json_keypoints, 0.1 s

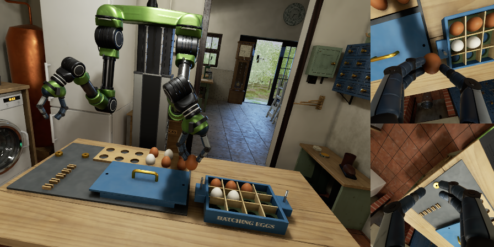R 468 -303 180, 11 -8 -99, -82 56 -14, 25, tips 0 -22 145, 12 20 146, -12 20 146. L 638 335 173, 1 5 -100, 30 95 6, 27, tips 0 22 145, 12 -21 147, -12 -22 147. Base. Camera 1275 336 501, -95 -6 -32, -10 99 12
{"right": {"points": [453.9, -293.7, 298.5, 486.2, -316.0, 182.9, 449.2, -290.8, 176.5], "thumb": [0.0, -21.8, 145.2], "index": [11.5, 20.5, 146.4], "middle": [-11.5, 20.5, 146.4]}, "left": {"points": [636.7, 328.9, 292.6, 645.2, 357.8, 174.1, 631.2, 313.1, 171.4], "thumb": [0.0, 22.4, 145.2], "index": [11.5, -21.5, 147.0], "middle": [-11.5, -21.6, 146.6]}, "base": [0.0, 0.0, 0.000]}

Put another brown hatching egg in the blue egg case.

{"right": {"points": [453.9, -293.4, 298.6, 486.2, -315.8, 182.9, 449.1, -290.6, 176.6], "thumb": [0.0, -22.1, 145.3], "index": [11.5, 20.5, 146.1], "middle": [-11.5, 20.5, 146.1]}, "left": {"points": [676.8, 388.3, 282.5, 679.6, 412.2, 163.8, 675.5, 380.6, 161.7], "thumb": [0.0, 14.3, 142.9], "index": [11.5, -13.9, 144.3], "middle": [-11.5, -15.7, 145.1]}, "base": [0.1, 0.2, 0.000]}
